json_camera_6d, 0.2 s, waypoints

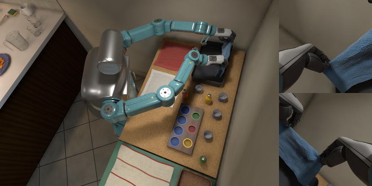R 503 -168 1105, 65 31 69, 75 -12 -65, 0, tips 15 36 124, 22 52 126, 6 51 124. L 577 -332 1169, 65 31 69, -75 12 65, 0, tips 17 -43 123, 22 -58 127, 4 -57 125. Base. Camera 1984, -21 -43 -88
{"right": {"position": [0.503, -0.168, 1.105], "rotation": [0.118, -0.942, 0.313, 0.749, -0.123, -0.651], "gripper": 0.000, "thumb": [0.015, 0.036, 0.124], "index": [0.022, 0.052, 0.126], "middle": [0.006, 0.051, 0.124]}, "left": {"position": [0.577, -0.332, 1.169], "rotation": [-0.118, 0.942, -0.314, -0.748, 0.124, 0.652], "gripper": 0.000, "thumb": [0.017, -0.043, 0.123], "index": [0.022, -0.058, 0.127], "middle": [0.004, -0.057, 0.125]}, "base": [0.000, 0.000, 0.000]}

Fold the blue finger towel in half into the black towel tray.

{"right": {"position": [0.513, -0.158, 1.117], "rotation": [0.116, -0.943, 0.313, 0.741, -0.128, -0.660], "gripper": 0.000, "thumb": [0.020, 0.074, 0.105], "index": [0.018, 0.023, 0.111], "middle": [0.005, 0.042, 0.119]}, "left": {"position": [0.587, -0.324, 1.180], "rotation": [-0.117, 0.942, -0.314, -0.740, 0.129, 0.661], "gripper": 0.000, "thumb": [0.020, -0.075, 0.106], "index": [0.019, -0.032, 0.113], "middle": [0.004, -0.047, 0.120]}, "base": [0.000, 0.000, 0.000]}
